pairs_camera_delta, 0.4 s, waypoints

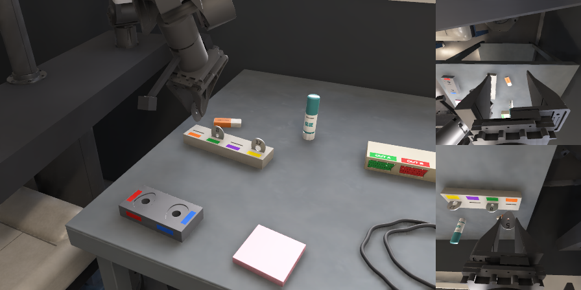R -44 -70 740, 26 53 81, -82 -32 47, 29. L -138 -258 812, 4 86 51, 33 -50 80, 75. Camera 1193, -1 -85 -53

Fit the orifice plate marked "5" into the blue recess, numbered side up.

R: position x=+1 y=+31 z=-77 rotation rx=-17.2 ry=-2.2 rz=+7.0 grip=-1 | L: position x=+0 y=+0 z=+0
